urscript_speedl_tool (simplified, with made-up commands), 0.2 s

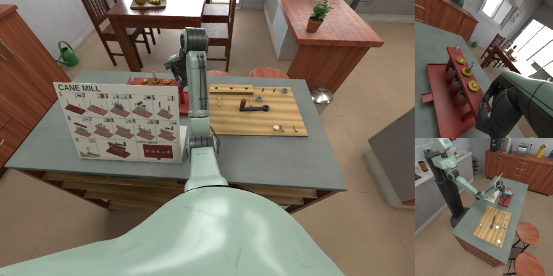R -121 496 637, -1 100 1, -51 -1 86, 4, tips 22 39 129, 24 70 131, 8 53 82, -14 50 72. Base. Head 11 56. Camera 633, 0 83 56, 100 0 0

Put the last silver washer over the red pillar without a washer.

speedl(in_tool([0.000, 0.000, 0.003, 0.00, 0.00, 0.00]), a=5)
rq_move(255)
set_thumb([0.000, 0.000, 0.000])
set_index([0.000, 0.000, 0.000])
set_middle([0.000, 0.000, 0.000])
set_ring([0.000, 0.000, 0.000])
set_base([0.000, 0.000, 0.00])
set_head([0.00, 0.00])
